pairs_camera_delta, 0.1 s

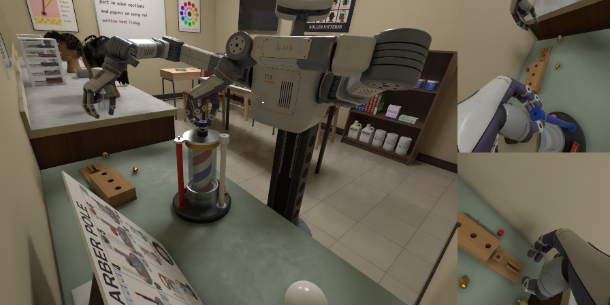R -428 -136 801, -5 90 44, -66 30 -69, 34, tips 15 22 124, 24 71 125, 6 71 125, -10 40 66, -21 39 60. L -74 -92 689, -4 90 43, 100 6 -3, 17, tips 16 -31 124, 24 -62 126, 6 -63 125, -10 -41 57, -21 -41 52. Base. Camera 470, 5 -90 -44

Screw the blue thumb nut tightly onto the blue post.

R: position x=+0 y=+0 z=+0 thumb thumb_x=-1 thumb_y=+0 thumb_z=+0 index index_x=+0 index_y=+0 index_z=+0 ring ring_x=+0 ring_y=+0 ring_z=+0 little little_x=+0 little_y=+0 little_z=+0 | L: position x=-1 y=+0 z=-1 rotation rx=-0.6 ry=+21.6 rz=+10.5 grip=-15 thumb thumb_x=+0 thumb_y=-14 thumb_z=-4 index index_x=-2 index_y=+8 index_z=-2 middle middle_x=+0 middle_y=+6 middle_z=-2 ring ring_x=-1 ring_y=-1 ring_z=-1 little little_x=+0 little_y=+0 little_z=+0
